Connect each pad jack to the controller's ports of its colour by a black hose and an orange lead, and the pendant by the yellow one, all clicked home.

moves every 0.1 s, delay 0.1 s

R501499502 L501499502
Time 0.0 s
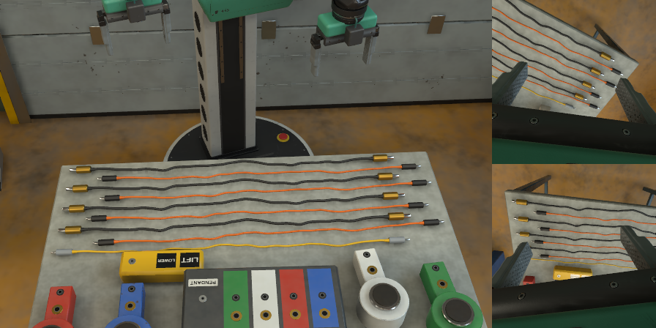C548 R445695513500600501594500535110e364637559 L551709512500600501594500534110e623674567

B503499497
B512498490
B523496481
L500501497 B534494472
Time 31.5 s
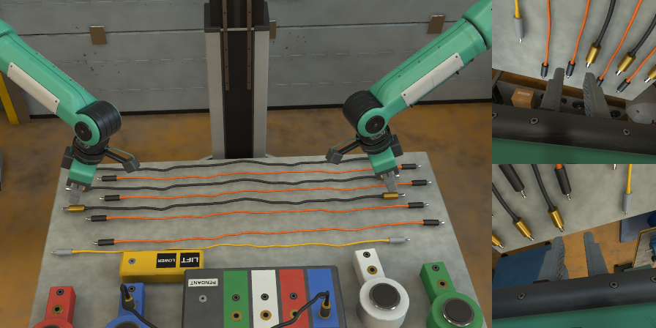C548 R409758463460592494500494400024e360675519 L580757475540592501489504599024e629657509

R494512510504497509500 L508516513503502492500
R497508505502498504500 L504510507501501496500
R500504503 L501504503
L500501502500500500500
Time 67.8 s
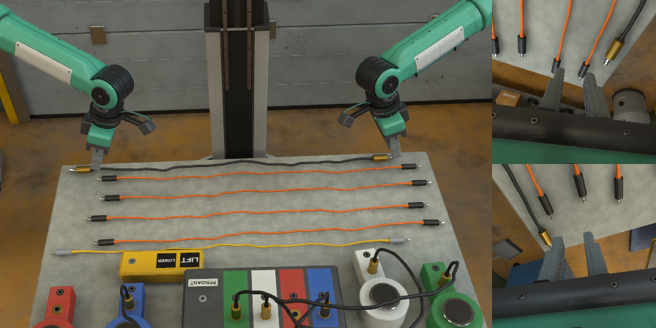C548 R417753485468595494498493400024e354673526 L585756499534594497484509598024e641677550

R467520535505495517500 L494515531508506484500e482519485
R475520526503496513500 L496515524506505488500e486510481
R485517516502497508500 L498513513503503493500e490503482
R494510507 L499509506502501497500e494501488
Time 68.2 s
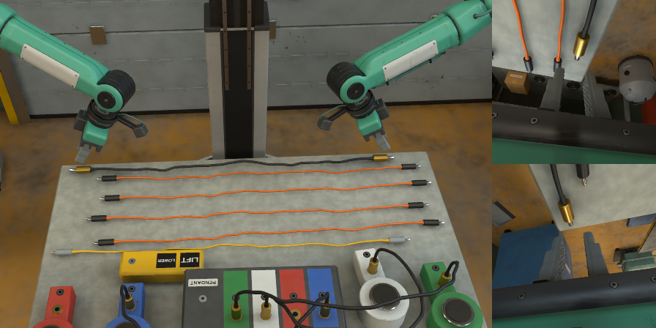C548 R404762497449586496506499400024e353674530 L582762510551586503493501600024e634684545

L500504502
L500500501500500500500
hold
hold
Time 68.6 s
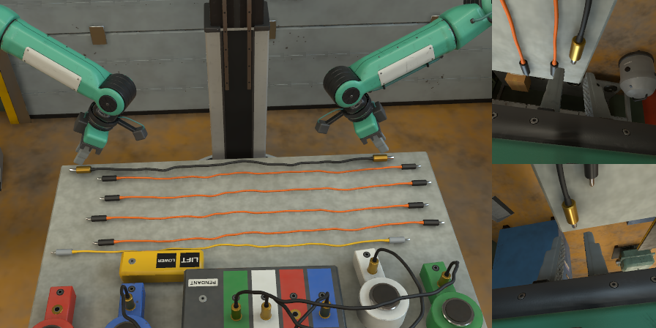C548 R403764498448585496506500400024e354676530 L582764510553585503494500600024e633684542

hold
L501500501
R501500501 L502501501
R502500501
hold
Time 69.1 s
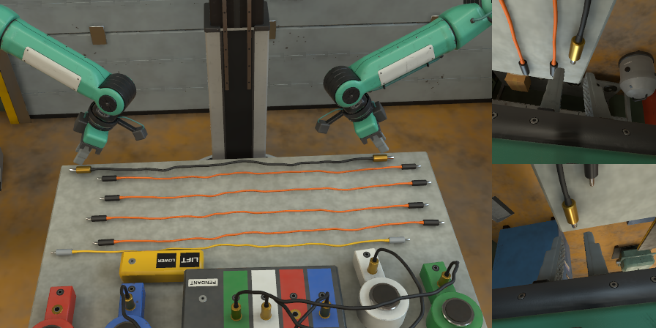C548 R403764498448585497506500400024e354676530 L582764510553585503494500600024e633684542

hold
R500508501500500501500 L500508500e497500493
R499517500 L500517499e495500488
R499521500 L500520499e494502491
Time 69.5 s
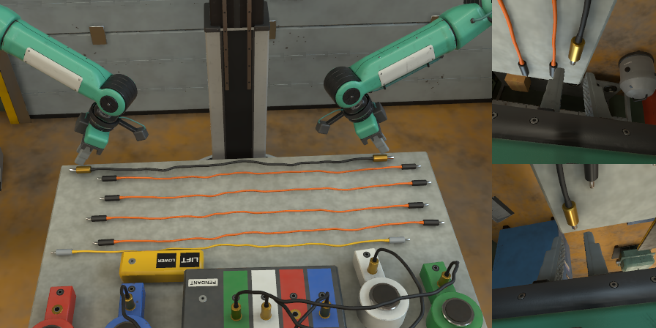C548 R404765498447585496506500400024e355677530 L583766511553585503494500600024e633684541

R500518501 L500518500
R501513501 L500514501
R500508501 L500509502
R500505501 L501504501
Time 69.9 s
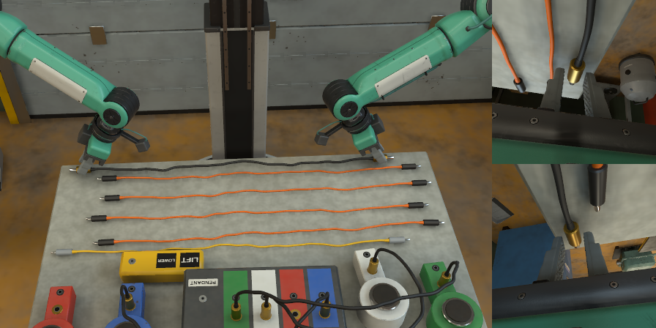C548 R403773498447585497506500400024e357680529 L582774510553585503494500600024e631686539

L500502501
R501500501
hold
R500499501500500500476 L500499500500500500476
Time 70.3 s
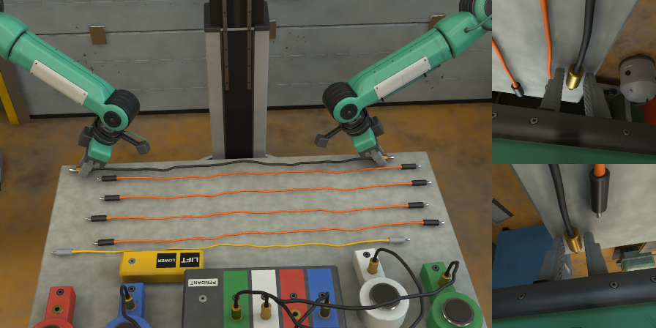C548 R403774498447585497506500400024e358681529 L583775510553585503494500600024e630686539

hold
hold
hold
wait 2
R501487499500501497500 L500485499499497503500
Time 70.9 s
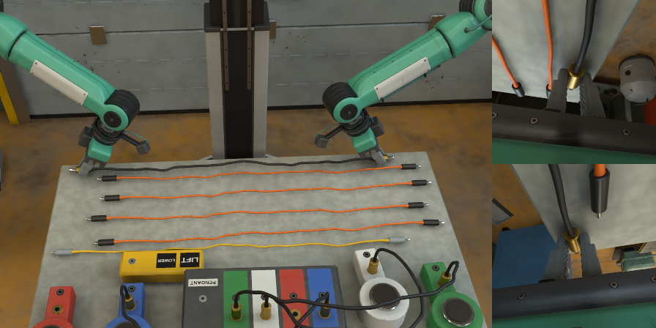C548 R403774498447585497506500400015e358681529 L583775510553585503494500600015e630686539

R501474497500504493500 L500469496499495507500
R500466494500506489500 L500460492499492512500
R500465492500508487500 L499458488499490515500
R501464488500509485500 L498458481499489515500
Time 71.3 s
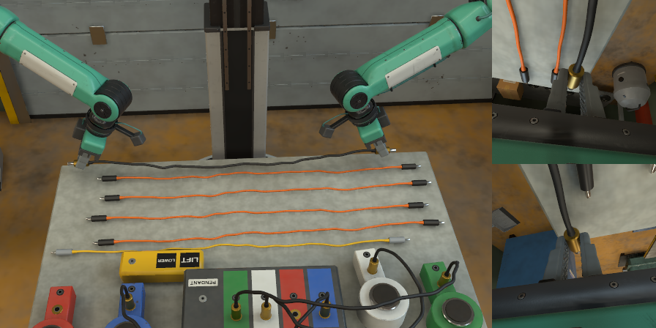C548 R404766496455589499502500400015e352674531 L582765508544590506487500599015e636680541

R501465485500509485500 L497460476498489516500
R501467481500509485500 L495462472498489516500
R501468479499509485500 L494463468497488516500
R502469476499509485500 L493466465497488515500
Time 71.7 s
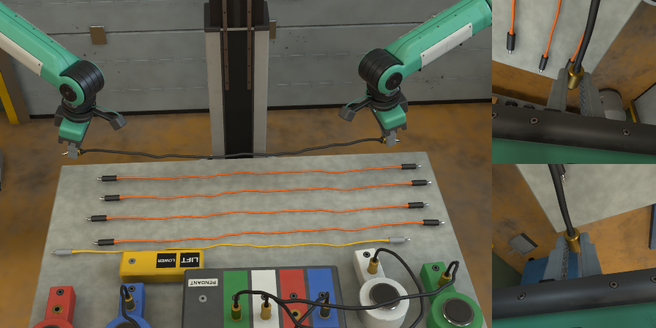C548 R404751490476597505488502401015e345662534 L581747498521597508471498596015e644668543

R502470475499509485500 L493467463496488515500
R501471472499510485500 L491468460496488515500
R501471469498510485500 L490470457496488515500
R502473466498510486500 L487472454495488515500
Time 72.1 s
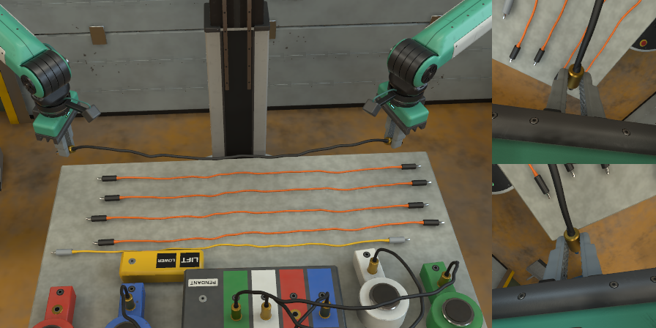C548 R405738478499600506475505403015e341654536 L578733481498600505455495589015e646663542

R502474464498509486500 L485473452494488514500
R503475461497510486500 L483474450493488513500
R503476458496510486500 L481477449493488513500
R503479456496510486500 L480480449493489512500
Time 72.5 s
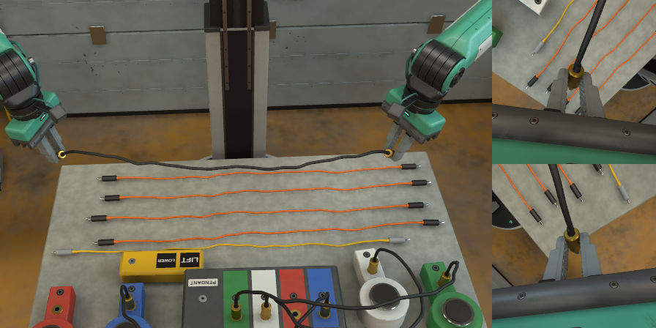C548 R406727462520598502463509408015e341651535 L572722460477597495441491580015e643664536

R502480453496510487500e507506484 L478482449493489511500
R502483451495510487500 L475485449492490510500
R503487450494509488500 L472488450492490509500
R503493449493509489500 L470492451491491508500
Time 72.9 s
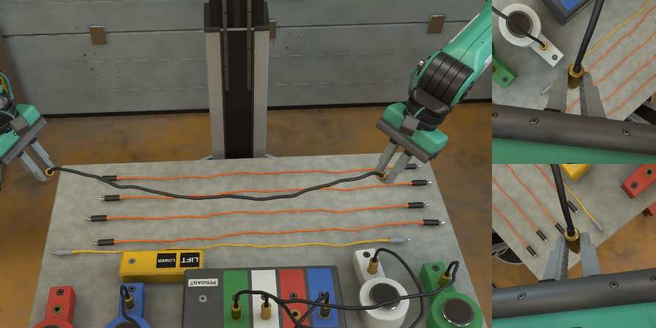C548 R408719442539592492452513413015e344654529 L563715437463591480431487571015e635669525

R503497449492509490500 L467496452490491507500
R503506450491508490500 L465502454489492507500
R503515453490507490500 L463507457488492507500
R502526460489507491500 L462514461487493506500
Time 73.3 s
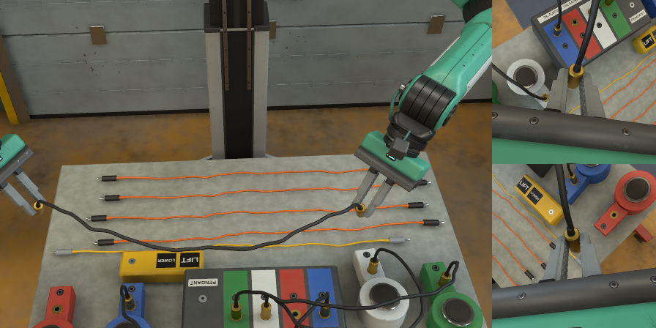C548 R410718420552582478444513418015e351661520 L549713416457583464423488563015e623675514

R502535467488506492500 L461520466485494505500
R502541475486506492500 L463529472484494505500
R502544482485505492500 L467536477484494506500
R501546488485505493500 L474543483484495505500
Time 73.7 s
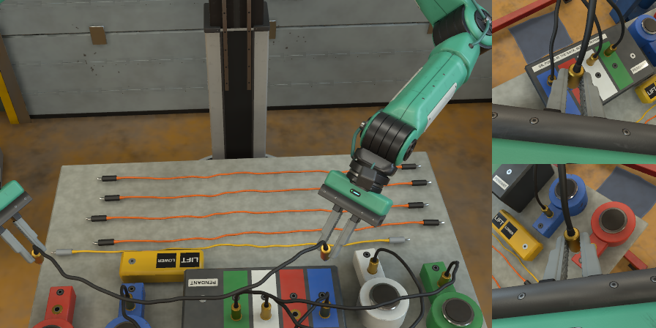C548 R411732404560569460438509422015e360674516 L533722399455570444418493557015e608685509

R501544491486504494500 L482545487484496504500
R502535495490503496500 L491538492488497503500
R502523498495502498500 L497525497493498502500
R501510500 L500512500
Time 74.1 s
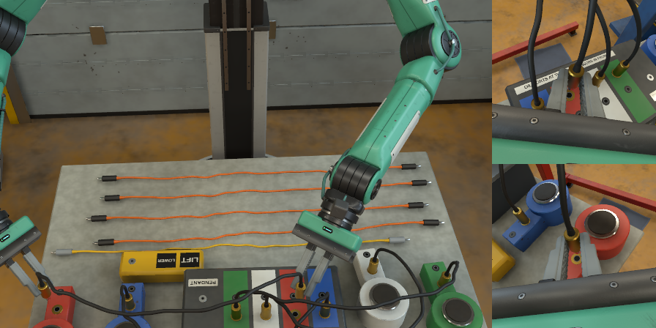C548 R411750398564554445434501425015e372689518 L525739392455553428415499553015e595696512

R501502501499500500500
hold
L501499502
hold
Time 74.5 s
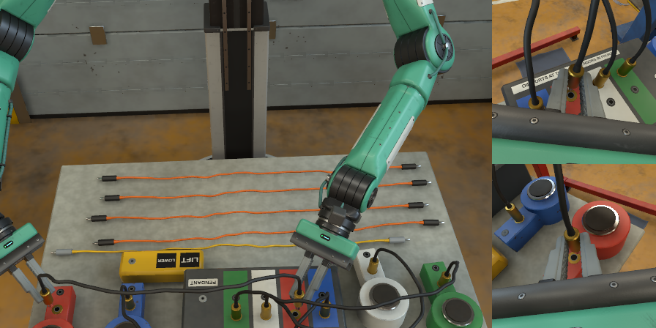C548 R411753398564552443434500425015e374691517 L525742392455551427414500552015e593698512

hold
R502497502
L502498502
hold
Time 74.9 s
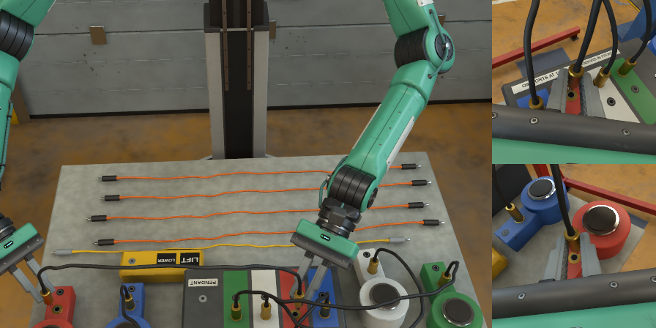C548 R411753398564552444434500425015e374691517 L525742392455552427415500552015e594698512

R501498501
hold
hold
hold
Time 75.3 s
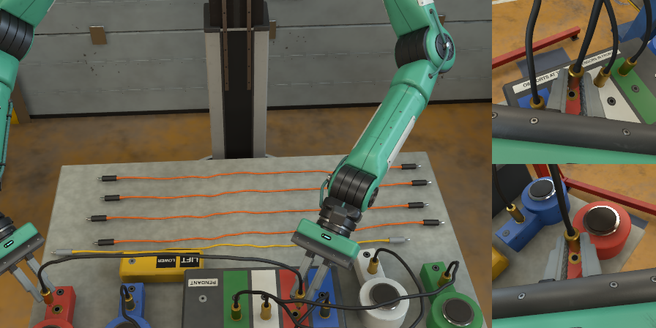C548 R411753398564552444434500425015e374691517 L525742392456552427415500552015e594697513

hold
hold
R503506505 L500507504
R504513507500500501500 L499514505
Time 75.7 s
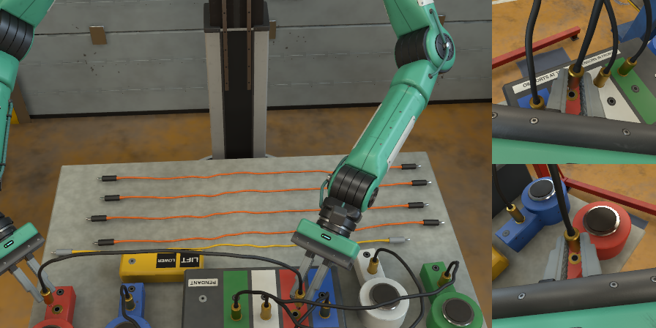C548 R411753398564552443434500425015e374691517 L525742392456552427415500552015e594697513

R504513505 L499513504500500499500
R503507502 L499507501
R503504500 L499505500
R503503500 L499504500e497495493
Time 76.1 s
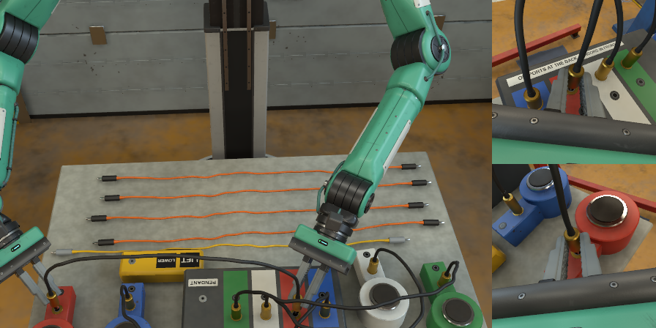C548 R412758399564553444434500425015e376693518 L524748392456552427415501552015e592699513

R502505501 L500505501
R501508502 L501507501
R501509502501500501500 L502509501501500500500
R501511502502500502500 L501511502502500499500
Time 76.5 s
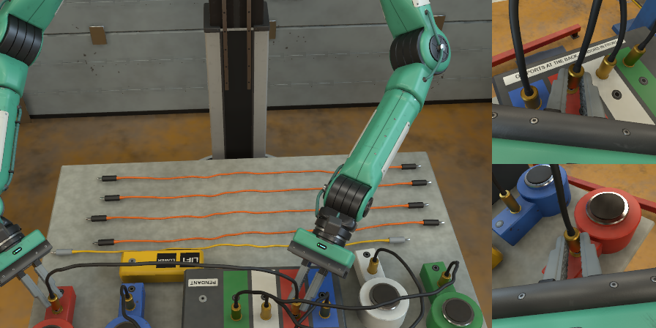C548 R413760399564552443434499425015e378694517 L524750392456551427415500552015e591698512

R501509502 L502511502
hold
hold
hold
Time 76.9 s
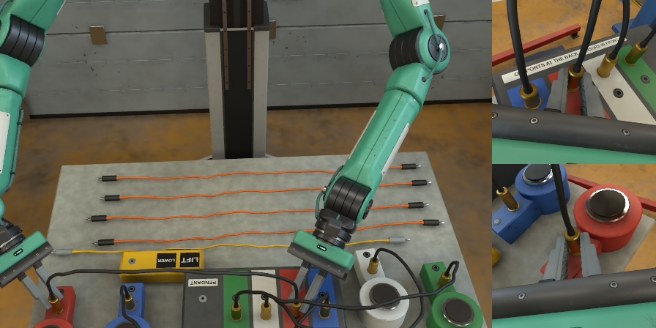C548 R413761399563553443434499425015e380694516 L524751392455551427415500552015e591697511

hold
hold
R501502502 L501503501501500499500
R502499501501500500510 L501500501501500500510
R502498501501500499507 L501499501500500500507
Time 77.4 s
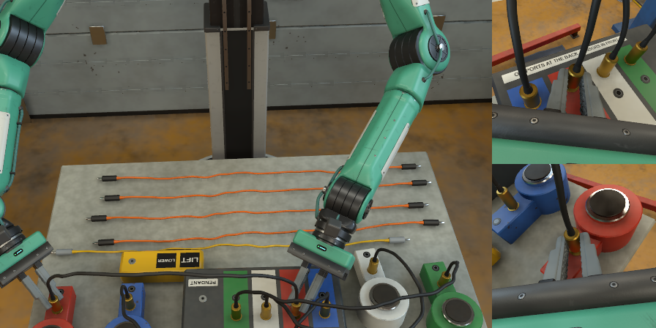C548 R413761399563553444434499425017e379694516 L524751392455552427415500552015e591698511

hold
hold
R500495503 L500495502
R502482500 L499484500501500500500
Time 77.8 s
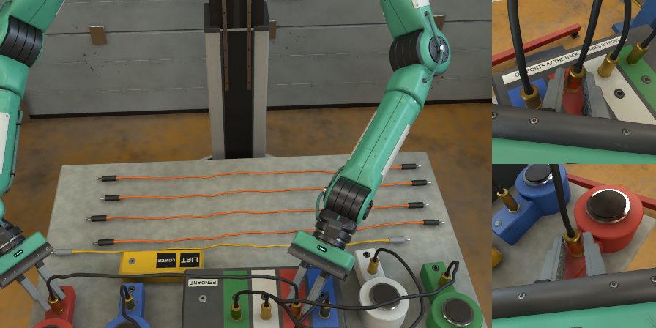C548 R413761399564553444434500425022e379694516 L524751392456552427415500552022e591698512

R504471498499500500500 L498472498501500499500
R503476499 L498477499
R502490501 L499491501
hold
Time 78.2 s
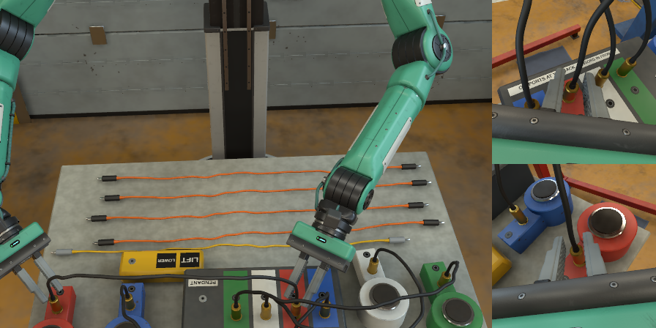C548 R414753398563553444434500425022e374691518 L523743391456553427415501552022e592697511

hold
hold
R501498501500500500487 L501499501500500501487
hold
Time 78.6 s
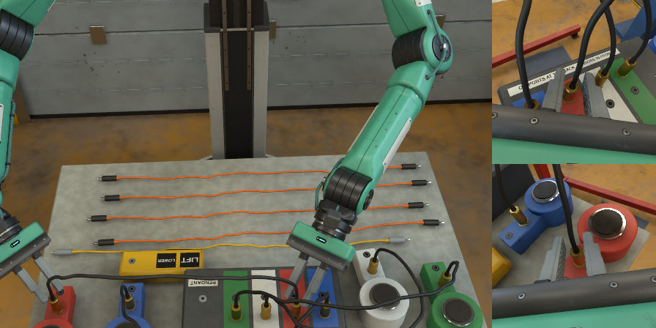C548 R414753398564553444434500425019e374691518 L523743391456553427415501552022e592697511

L501499502500500500500
hold
R500500501 L501500502
R501506502500500501500 L501505501
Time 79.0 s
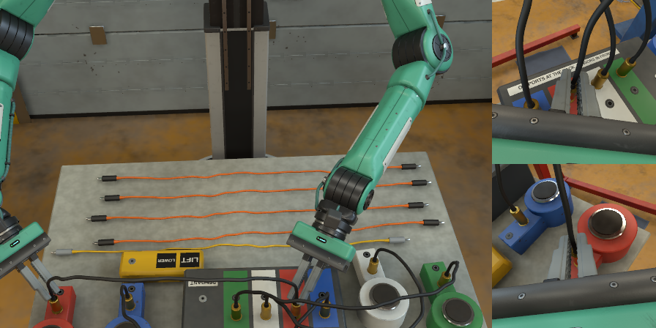C548 R414752398564553444434500425009e374691518 L523743391456553427415500552008e592697511

R501511502501500502503 L501511501501500499500
R501514502502500502503 L501515502502500498503
R500517502503500502495 L502520503504500498503
R501521501503500502500 L502524501505500498495
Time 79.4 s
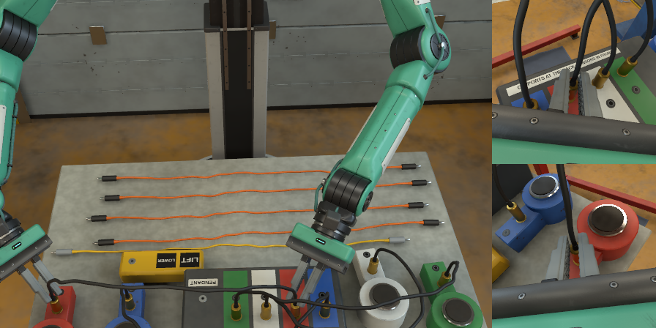C548 R414755399563554444434499425012e376691516 L523744391456553427415501552011e591697510

R502520498503500502500 L502526499
hold
R502520502 L502526502
R501520502503499502497
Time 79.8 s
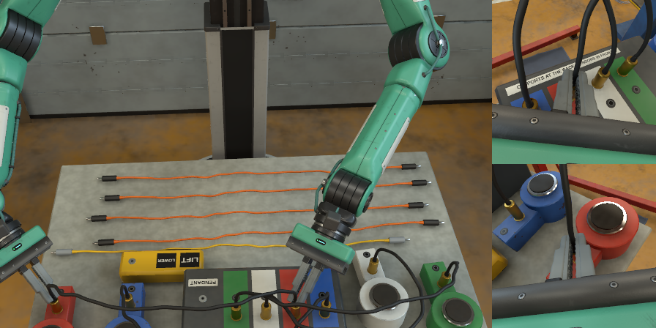C548 R414756398562554443433499426006e378692514 L523744391455552427415500552005e590696509

hold
hold
hold
hold
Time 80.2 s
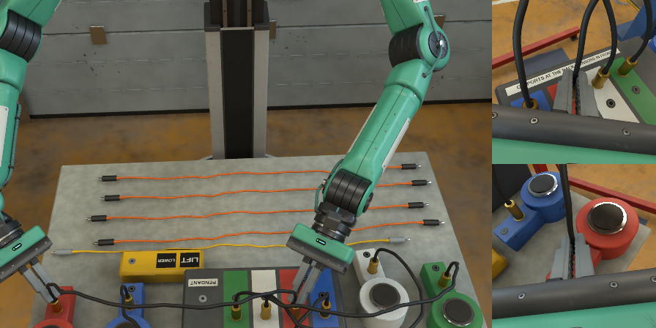C548 R414756398563553443434499425004e378692515 L523744391455551427415500552005e590696509

R502520501504500503508
L502526501506500496500
R503522500 L501525500
R504523500
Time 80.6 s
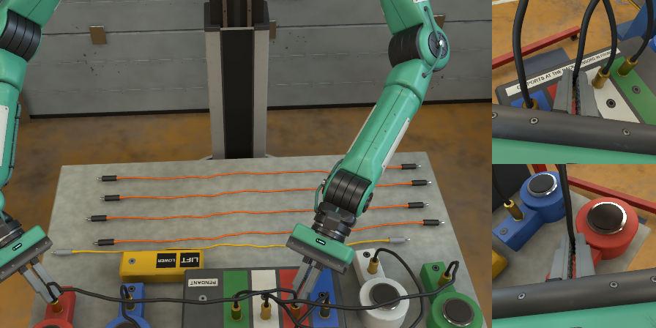C548 R414756398562554443433499426005e378692515 L523744391456552427415501552005e590696509

R501523502 L502524502
R499523504505499503500 L504524504506500497500
R501523504 L504524502
R504523504 L503521498
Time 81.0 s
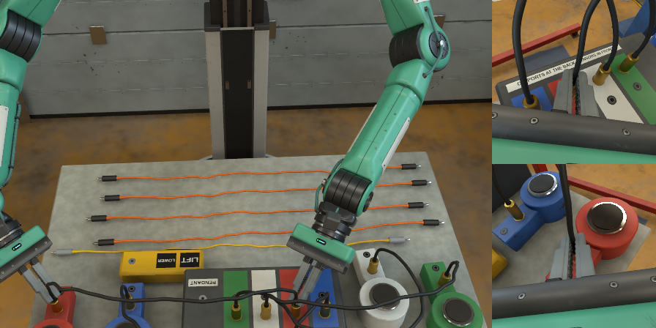C548 R414756398563554443434499425005e378692515 L524746392456553428415501552005e590696509

R502523501 L500520499
R500523499 L498520502
R501523501
R502523502 L500520499
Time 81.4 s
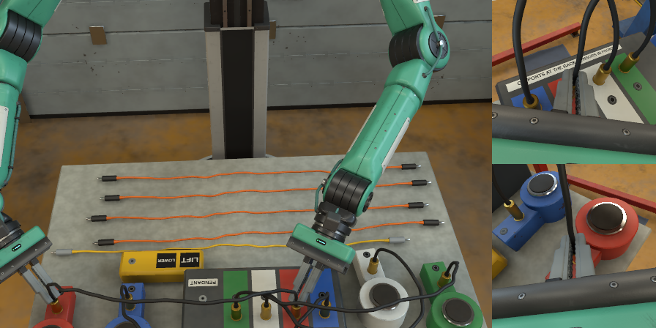C548 R414756398563554444434499425005e378692514 L524746392456553428415501552005e590696509

hold
hold
hold
L500523498
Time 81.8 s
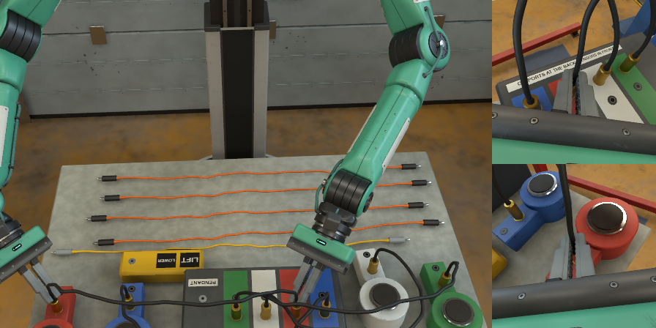C548 R414756398563554444434499425005e378692514 L524746391456553428415501552005e590696509

L500525496
L500525500
L500525503505499497500
L501525502
